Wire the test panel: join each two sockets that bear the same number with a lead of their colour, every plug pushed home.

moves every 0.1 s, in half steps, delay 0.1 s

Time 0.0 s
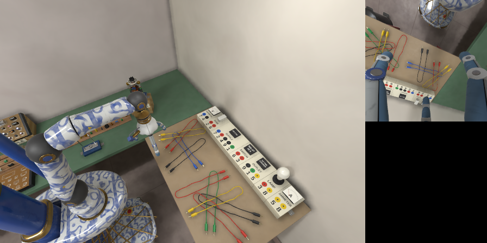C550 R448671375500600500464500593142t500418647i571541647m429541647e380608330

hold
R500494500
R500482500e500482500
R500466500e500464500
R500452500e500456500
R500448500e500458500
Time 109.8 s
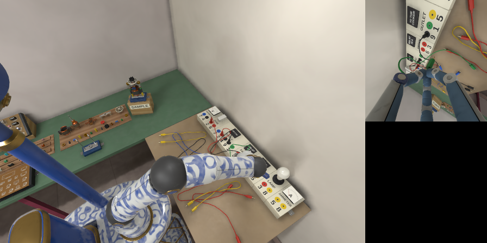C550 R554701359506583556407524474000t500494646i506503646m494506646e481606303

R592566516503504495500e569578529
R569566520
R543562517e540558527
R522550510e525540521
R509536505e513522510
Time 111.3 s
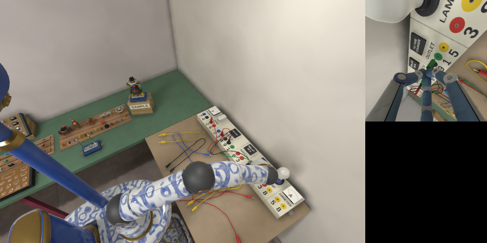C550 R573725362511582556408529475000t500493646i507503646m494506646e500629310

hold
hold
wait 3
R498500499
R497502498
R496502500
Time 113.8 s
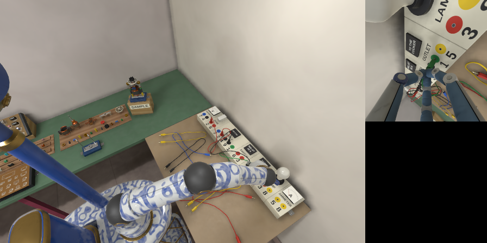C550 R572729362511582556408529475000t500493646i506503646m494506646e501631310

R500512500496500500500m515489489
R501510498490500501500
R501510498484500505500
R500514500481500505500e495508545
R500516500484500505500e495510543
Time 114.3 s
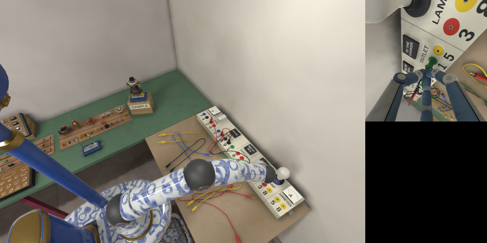C550 R572730362509586549407525473000t500493646i505503646m494506646e500632314

R500520500
R500524500t500512494
R499526502497500501500
R500532504t500511494m513492492
R500528504t500510495i487492491m512492493
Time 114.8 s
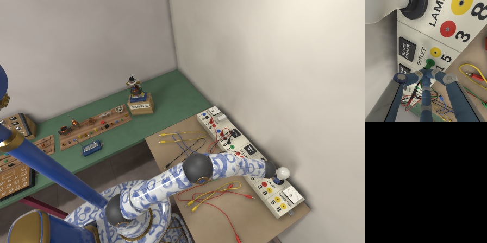C550 R572732362508590544407522472000t500494645i505504646m495504645e500633320

R497524501t500511495i486491491m513492492
R499524502t500512494i485491489m514492491
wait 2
R498526503
R498528503
R498530503
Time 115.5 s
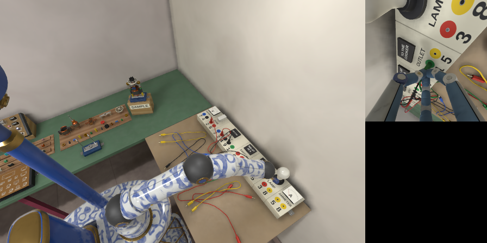C550 R572733362509589544407523472000t500494645i505503646m494503645e500634320

R500530504
hold
R499522506
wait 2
R499504506
R499490506t500512494i486491490
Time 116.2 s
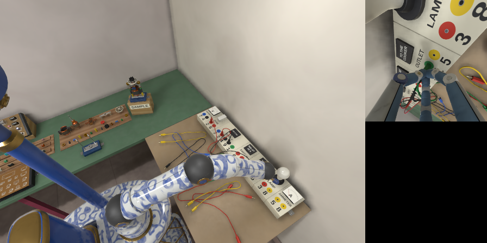C550 R572735362509590544407523472000t500493646i505504646m492504646e501634320

R497486505t500506496i491494493m511494493
R498486503t500496499i502500498m500500498
R497482501t500489501i510505501m492504501
R499482497t500488502m490506502
Rt500490502
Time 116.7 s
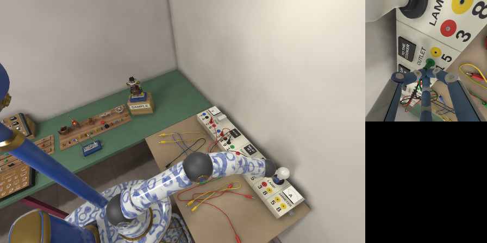C550 R572731362508590543407522471009t500487646i511506646m490506646e499632320

Rt500497500
R500500500i502501500m499501500
hold
R499494497
R493472492
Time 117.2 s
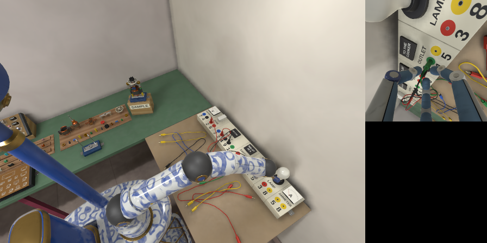C550 R572730362508590543407522471021t500481646i516509647m484509647e499632320

R484448487498502503500
R470444484490514513500
R460450485482526524500e464466540
R451464489477532529500e467478548
R448478491476534530500e472490551
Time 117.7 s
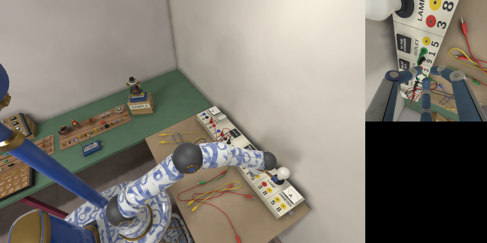C550 R565717358502594534402508483021t500481646i516509647m484509647e492623324

R449488492477534533500e480506553
R450494495476534535500
R452502496474534534500
R450506495474534534500
R452510496475534532500e501534539
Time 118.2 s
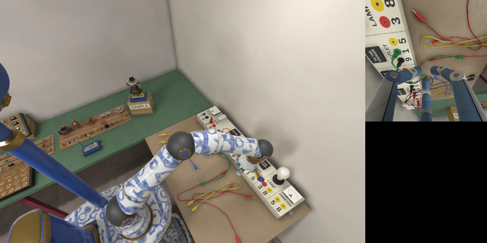C550 R550715355481597515404479518021t500481646i516509647m484509647e487623335

R454512497475534532500
R455516498475534532500
R458520497477534533500
R458526497477534533500
R460530498475534532500
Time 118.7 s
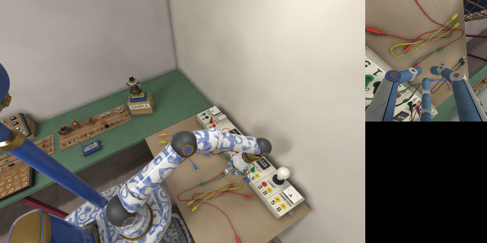C550 R537719354456590503425461554021t500481646i516509647m484509647e489632343

R460536498475536532500
R462540499478536531500
R464546498478534531500
R463552500479532530500
R467556502485524524500
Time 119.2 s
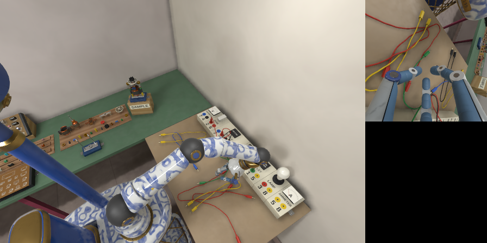C550 R525731354430572503464461585021t500481646i516509647m484509647e496650344

R472554501490516515500
R479544500496508507500
R484532500499502502500
R491518500
R496508500
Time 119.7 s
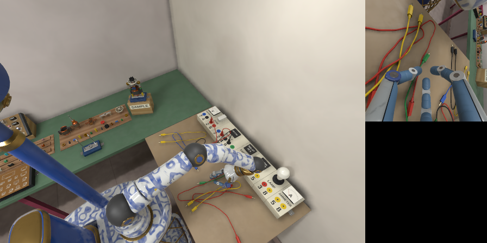C550 R519741354426567505473463589021t500481646i516509647m484509647e497657345

R498504499
hold
hold
hold
R485510503
R470524504
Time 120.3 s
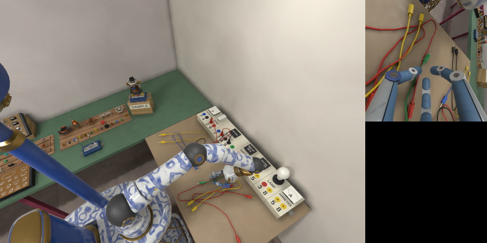C550 R519742354426567505473463589021t500481646i516509647m484509647e497657346

R465534506
R470538504
R478534502
R487528502501500498500
R493520501
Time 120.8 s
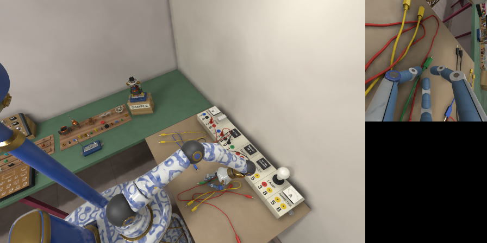C550 R511751355426567505473463589021t500481646i516509647m484509647e494658350

R497514501t500502500i497498500m503498500
R499512502t500503501i495497500m504497500
R499512502m504497500
R499510502t500500502i495497500m503496500
R499510502t500500503i495497500m502496501
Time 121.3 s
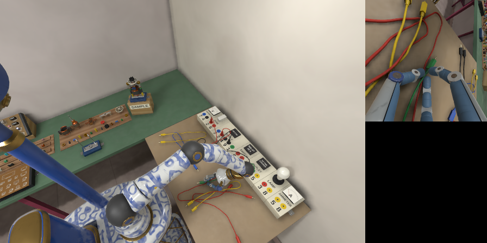C550 R511753355426567505473463589009t500490644i512507647m490508646e495660350

Rt500500503i495497500m502496501
Rt500501502i499500499m503496500
Rt500502501m504495499
Rt500503501m505495499
Rt500499500i496497498m502496498
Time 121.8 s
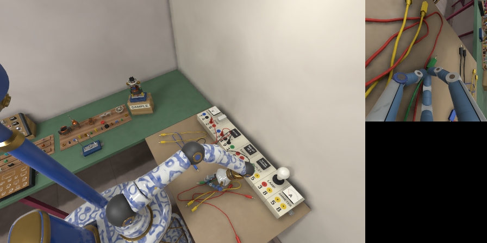C550 R511754355426567505473463589003t500494645i511507648m493507647e495660349

Rt500502499i492495497m506493496
Rt500504498i489494495m509491494
R495500502
R492492502t500503499i493496496m508492495
R490476501
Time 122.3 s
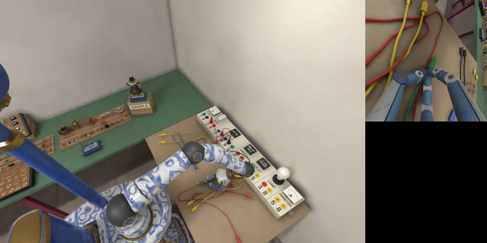C550 R511754355426567506473463589000t500495646i507504646m494507648e494659350

R490460497t500504498
R490456497t500502499i496498498m506494496
R491460500m505494496
R493474501
R496486500t500502499
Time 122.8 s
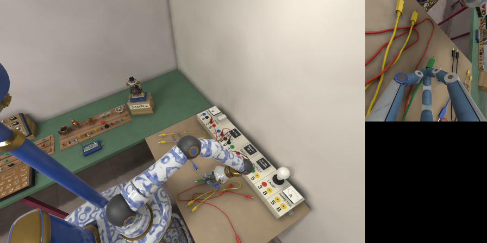C550 R508744355426567506473463589000t500494646i508504646m494506648e491650351

hold
hold
hold
hold
R502474501498500495500
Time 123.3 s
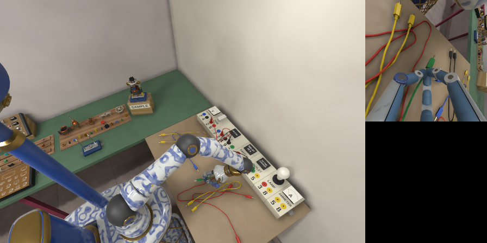C550 R508743355426567506473463589000t500494646i508504646m494506648e491649351

R503448504496502486500
R503430511495504476500
R509420521492506468500
R514418533490508460500t500503499m506494496e423406510
R515424543489508455500i494497497m507493495e415416510
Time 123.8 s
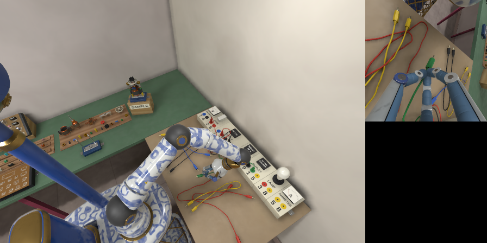C550 R509729358439579505470471591000t500494646i508504646m494506648e480633353

R520434550487508454500t500504498i493496496m508493495e413434513
R525442555487508454500t500505498m509492494
R528452557488508452500t500504498m508493495
R528458557488508452500t500503498i494497497m507493495
R531464560488508452500t500502499i495498498m506494496
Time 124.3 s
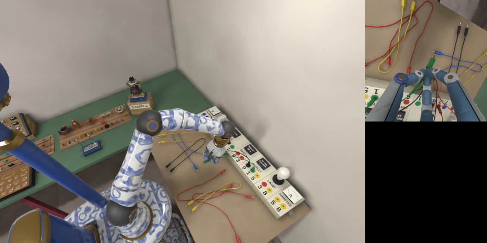C550 R517712371479598497470496595000t500494646i507504646m494506648e458616357

R534470562489508450500t500503498i494497497m507493495
R537476562489508450500t500504498m508493495e431538551
R541482562489508450500t500505498i493496496m509492494e432566565
R546486565489508450500i492496495e443584566
R552490563488508452500t500506497
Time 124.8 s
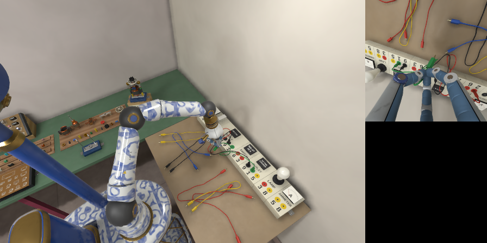C550 R528704387524596486481519596000t500493646i507504646m494506648e439623369

R561500559489508455500e484602550
R567512556489506457500e503614545
R565540548492504466500m509492494e521608532
R557568534495502476500e533594518
R535578515498502487500e522574510
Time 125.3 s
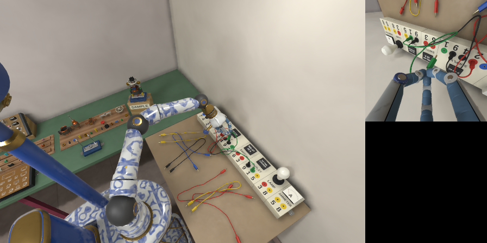C550 R547707404560576473500533594000t500494646i507504646m494506647e439655382

R512578502e512550507
R502562497
R500544496t500504498i494497497m508493495
R501524498t500502499i496498498m505494496
R501512498
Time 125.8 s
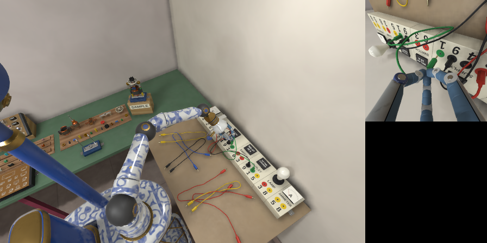C550 R550723405562573472502534594000t500494646i507504646m494506648e440664383

Ri496498498
hold
hold
R497502496506500494500
R497506494510500487500
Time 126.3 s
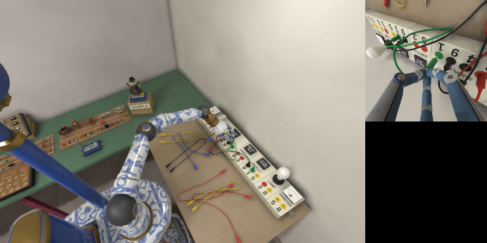C550 R550724405562573473501534594000t500493646i507504646m494506647e441665383

R497508494512500486500
R498508495511500488500
R498506495508500490500
R497504496503500495500
R499502497501500498500
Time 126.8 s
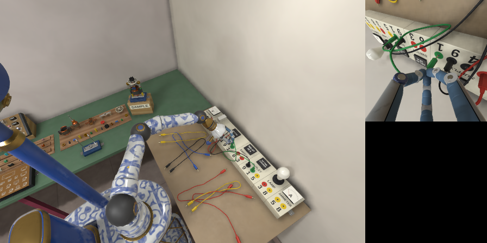C550 R550726403570568479505525597000t500493646i507504646m494506647e433666384

hold
hold
hold
hold
R503500504
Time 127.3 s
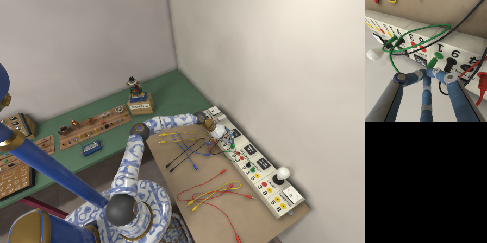C550 R550726403571568480505524597000t500493646i507504646m494506647e432667384

R504502505
R503504502
R504502500
R504502500
R506504501
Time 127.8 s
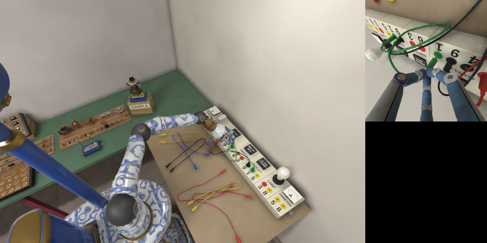C550 R551727404571568480505524597000t500493646i507504646m494506647e434668384

R506504501
R506504501
R500506500
R496506500503500499500
hold
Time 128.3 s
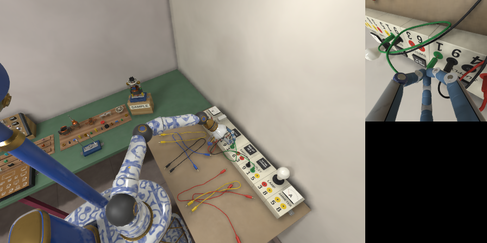C550 R552728404571568480505524597000t500493646i507504646m494506647e435669384

R498502499
hold
Rt500504499i495498497m507494496
Rt500504498i494497496m508494495
Rt500505498i493497496m508493495
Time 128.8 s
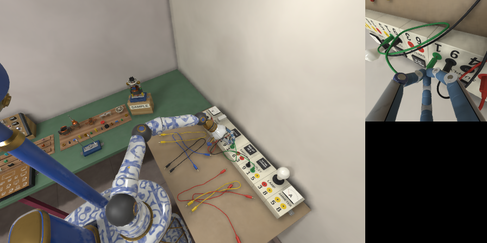C550 R551729404571568480505523597000t500493646i507504646m494506648e434669384

Rt500507497i491495495m511491493
R500504500t500510495i487493492m514489490
R500508500t500510494m515489489
R500510500500500504500t500507496i490495494m512491492
R503508499500498512500t500504498i494497497m508493495
R503506499501498528500
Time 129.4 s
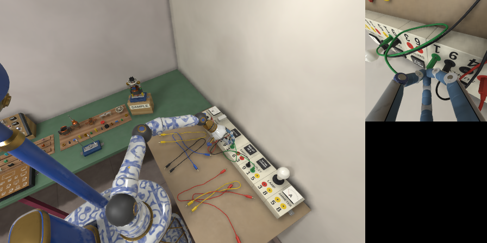C550 R551730404570568480505523597000t500494646i507504646m494505647e434669384

R503506499501498544500
R504506500502498547500t500506497i492496496m510493494
R504508500502496542500t500505498i494497497m508495495
R502514501502498526500
R502518501
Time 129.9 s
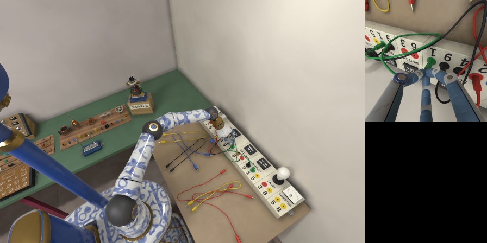C550 R551731404544588482495522597000t500493646i507503646m494504647e452659380

R501520498
R504524497
R503526499
R503526499
R503526499
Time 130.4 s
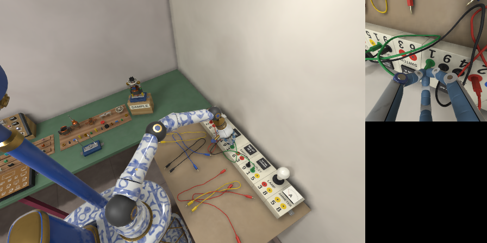C550 R551732404542589483494522597000t500493646i507504646m493503646e455659379

hold
hold
R503512499
R503500499
R503498499t500501499i498499498m505499498
R501498498t500494500i504503500m497503500
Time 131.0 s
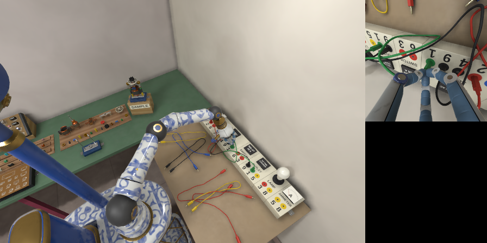C550 R551732404541590483494522597000t500493646i507504646m493503647e455659379

R498492499t500490500i508505500m492506500
R497486501t500490501i508505501m491506500
R497488501t500492501
Rt500497500m497502500
hold
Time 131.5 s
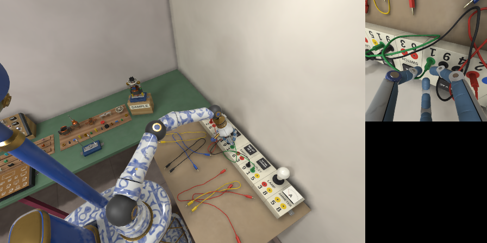C550 R551729405540590483494522597021t500481647i515509647m484509646e454657379

Rt500501500
Re504492497
Re511478492
Re516468488
Re519466486
R500498500e521466482
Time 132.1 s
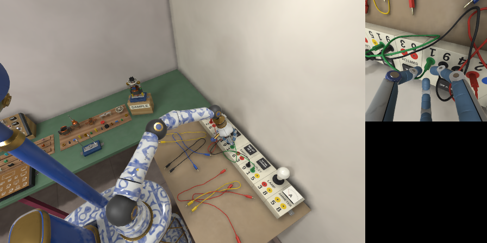C550 R551730404540590483494522597020t500482647i516509647m484509646e456653377

Re521470482
hold
hold
hold
R490470494
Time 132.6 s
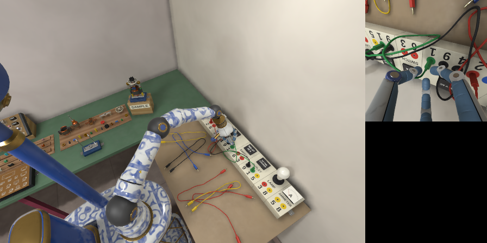C550 R551730404541590483494522597020t500482647i516509647m484509646e460647374

R481442485503502499500e465460501
R477442471512516495500e449460506
R479458459522532494500e442466506
R483470452528542490500e442474506
R485478453529544489500e449476501
